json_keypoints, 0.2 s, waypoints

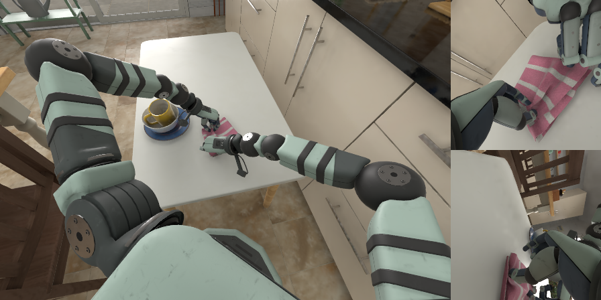R 382 279 576, 25 41 -88, -48 84 26, 27, tips 13 12 105, 13 67 106, 5 36 62, -8 34 55. L 472 335 564, -5 -6 -100, -69 73 0, 1, tips 13 -29 102, 14 -49 103, 6 -37 57, -8 -34 51. Camera 112 40 1127, 46 29 -84, 54 -84 0
{"right": {"points": [352.1, 229.3, 681.2, 392.9, 258.9, 569.9, 370.5, 298.2, 582.0], "thumb": [12.5, 12.0, 104.5], "index": [12.7, 66.7, 105.5], "middle": [4.8, 36.1, 62.0], "ring": [-8.3, 33.9, 55.3]}, "left": {"points": [478.6, 341.8, 683.9, 465.1, 342.7, 564.2, 479.5, 327.5, 564.3], "thumb": [13.5, -29.3, 102.1], "index": [13.8, -49.0, 102.7], "middle": [5.6, -36.6, 56.9], "ring": [-8.2, -33.6, 51.0]}}

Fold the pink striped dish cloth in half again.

{"right": {"points": [352.6, 229.3, 680.9, 393.4, 258.9, 569.5, 370.9, 298.4, 581.7], "thumb": [12.7, 11.8, 104.5], "index": [12.7, 66.9, 105.5], "middle": [4.8, 36.1, 62.1], "ring": [-8.3, 33.3, 55.2]}, "left": {"points": [477.7, 342.3, 682.5, 462.8, 344.4, 562.8, 479.5, 326.8, 562.9], "thumb": [12.7, -27.9, 103.7], "index": [13.1, -51.1, 104.4], "middle": [5.5, -36.6, 55.3], "ring": [-8.2, -33.6, 50.1]}}
